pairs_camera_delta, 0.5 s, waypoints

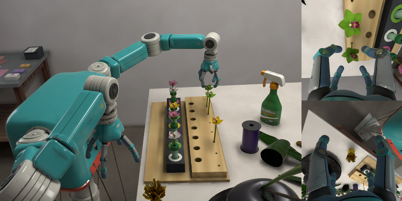R -108 160 899, 7 88 48, 20 -48 85, 126, tips 0 -73 123, 72 0 123, 0 72 123, -72 0 123. L 284 -87 1563, 3 85 52, -74 37 -57, 65, tips 0 39 123, 39 0 123, 0 -39 123, -39 0 123. Base. Camera 869, -7 -88 -47

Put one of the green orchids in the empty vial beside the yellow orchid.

R: position x=+0 y=+0 z=+0 | L: position x=+1 y=+37 z=+24 rotation rx=+0.0 ry=+0.0 rz=-0.1 grip=-8 thumb thumb_x=+0 thumb_y=-5 thumb_z=+0 index index_x=-5 index_y=+0 index_z=+0 middle middle_x=+0 middle_y=+5 middle_z=+0 ring ring_x=+4 ring_y=+0 ring_z=+0 | base forward=+0 left=+0 turn_left=+0.0
